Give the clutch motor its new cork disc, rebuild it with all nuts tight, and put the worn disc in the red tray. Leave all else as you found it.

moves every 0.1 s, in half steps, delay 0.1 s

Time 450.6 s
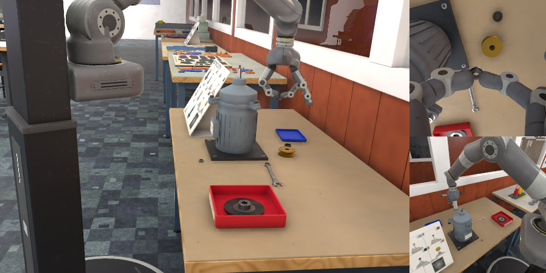C518 R570568592500600500599500485005t500483658i530595676m500511660r470599674e488449569

R422484559500494500500e444474521
R421486549500494502500e444476517
R428488539
R441490531500496502500
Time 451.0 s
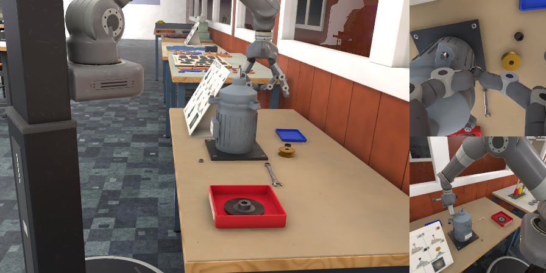C518 R553565605501600500600499491005t500483658i530595676m500511660r470595676e475443573

R462494518
R483498506
hold
hold
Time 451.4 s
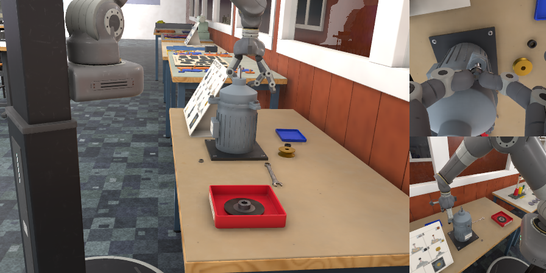C518 R544564610500600500600500492005t500483658i530595676m500511660r470595676e469440574

hold
R500506502
R502510500
R502512500
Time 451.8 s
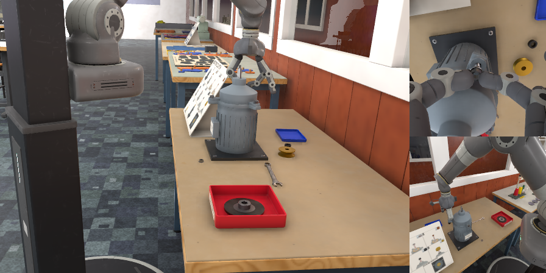C518 R544564610500600500600500492005t500483658i530595676m500511660r470595676e470441574

R502510498
R500508498500500498500
R500506500
R500504500
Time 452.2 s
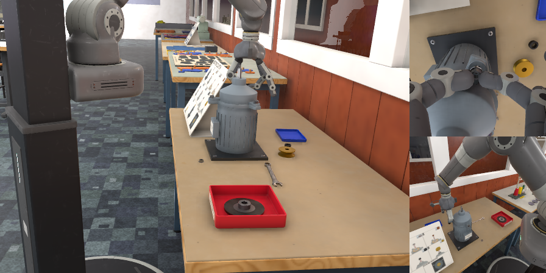C518 R544567610500600500600500492005t500483658i530595676m500511660r470595676e470442575

R500504500
R500504500r500499501
R500502500
hold
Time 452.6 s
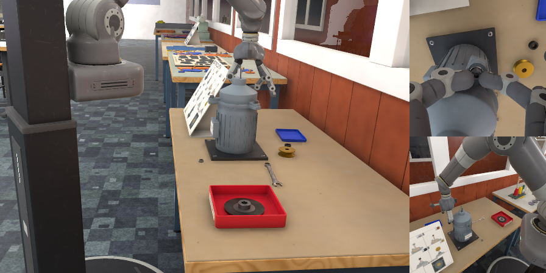C518 R544567610501600500600499492006t500483658i530595676m500512661r470595676e470442575

hold
R500502500500534500500
R500502500500568500500
R498502500500578500500
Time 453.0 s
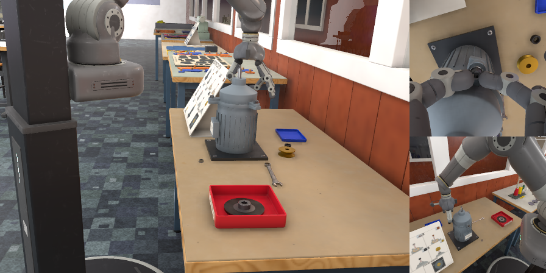C518 R544567610500600500598500482005t500483658i530595676m500512661r470594676e470442576

R498502500500580500500
R500502500500580500500m500490495
R498502500500566500500t500505497m500493496
R498502502500502500500t500502499m500497499
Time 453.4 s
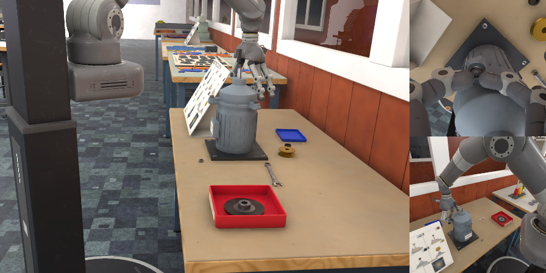C518 R544567609500600500566500425005t500483658i530595676m500512661r470595676e466445581

R496502502500436502500t500499500m500501500
R496502500500404500500t500498500m500502500
R498502502500396500500t500502499i500530481m500498499r500529481
R498502504500394500500t500504498i500527483m500494497r500527483e523486474
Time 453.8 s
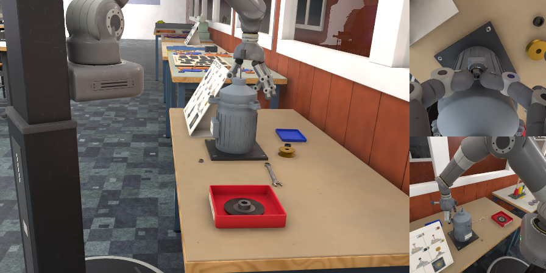C518 R544568610500600500589500455008t500483658i530595676m500513661r470595676e468443578

R498500502500408500500t500505498i500517490m500492497r500517489
R498500500500484500500i500499500r500499501
R498502500500566500500t500504498i500494505r500492506
R498502500500602500500i500494505m500491496r500492506
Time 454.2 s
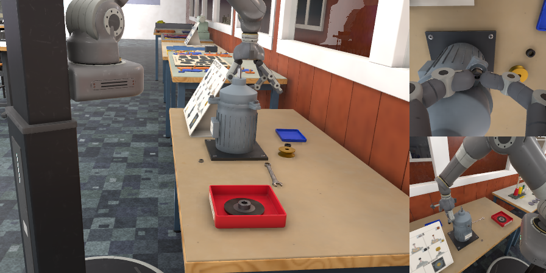C518 R544568610500600500600500506007t500484658i530618663m500513661r470617663e471441574

R498502498500608500500t500505497i500492505m500490495r500492505
R498502498500608500500i500496503r500492505
R498502500500592500500t500504498i500499500m500492496r500495503
R498502500500518500500t500501499i500504498m500497499r500501499
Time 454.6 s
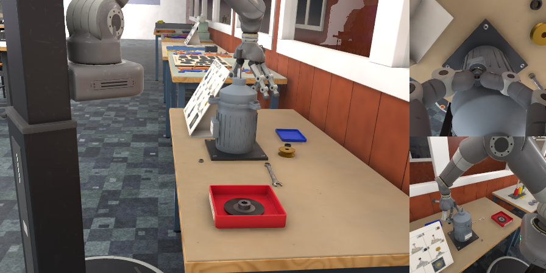C518 R544568610501600500569500427006t500484658i530610669m500513661r470607670e466445581

R500502500500440500500t500499500i500503498m500501500r500505497
R500502500500402500500t500498500m500502500e523486474
R500502502500394500500t500501499i500512490m500498499r500517488
R498500502500392500500t500504498i500508493m500494497r500511491
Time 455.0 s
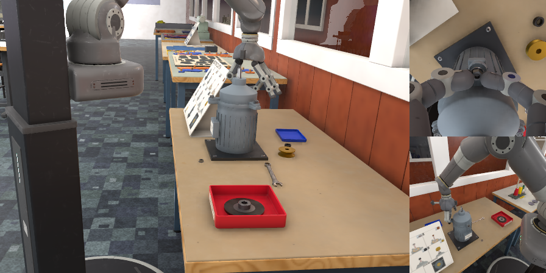C518 R544568610501600500593499464009t500483658i530614666m500514660r470611668e468443579

R500500500500408500500i500504497r500503497
R500500500500486502500i500496503m500493497r500498502
R500500500500566500500i500492506m500493497r500499501
R500500500500600500500t500505498i500494505m500492497r500500499
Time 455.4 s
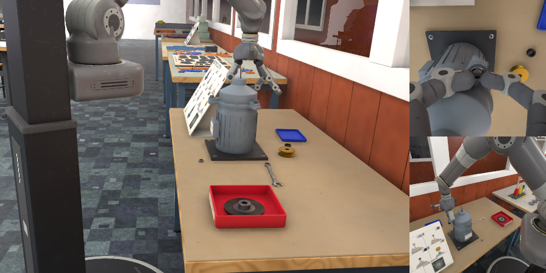C518 R544568610500600500600500498007t500484658i530618662m500514660r470615666e472441574

R500502500500608500500i500492506m500491496r500498501
R500502500500606500500t500505497i500492505r500496503
R500502500500590500500t500504498i500496503m500493497r500495504e473522534
R500502500500516500500t500501499i500503498m500497499r500499501
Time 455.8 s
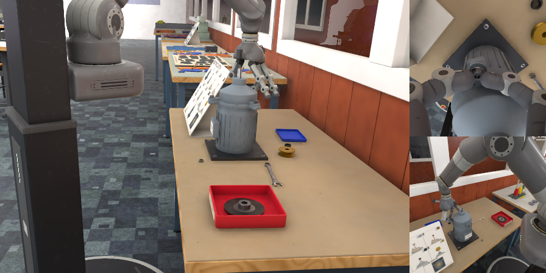C518 R544568610500600500568500427007t500484658i530609669m500514660r470613666e466445580

R500502500500438500500t500499500i500506496m500501500r500502498
R500500500500402500500i500504497
R500500502500394500500t500501500i500513489m500499500r500513490
R500500504500392500500t500503499i500511491m500495498r500509493
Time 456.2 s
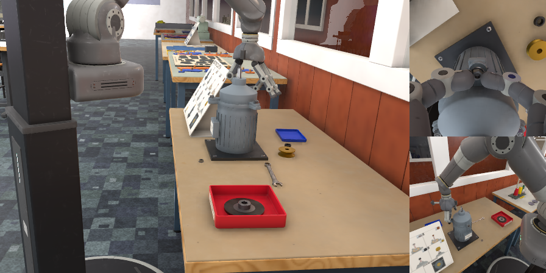C518 R544568610500600500593500464008t500483658i530612667m500514660r470614666e468444578

R500500502500408500500i500507495m500494497r500501499
R500500500500484500500t500503498i500500499r500494504
R500500500500566500500t500504498i500497503m500494497r500492506
R500500498500602500500i500493505m500493497r500492506
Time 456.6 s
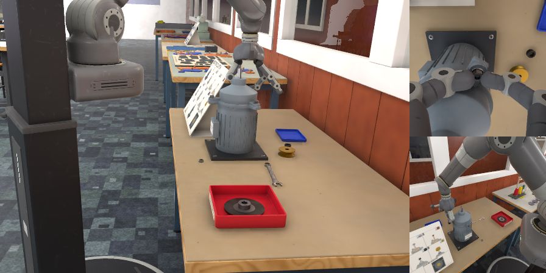C518 R544568610500600500600500506007t500484658i530619662m500514660r470618662e472441574

R500500498500606500500i500492506m500492496r500492505e468518537
R498502498500606500500t500505497i500492506m500491496r500492505
R498500498500590500500t500504498i500495503m500493497r500495503
R498500498500516500500t500501499i500502499m500498499r500502499
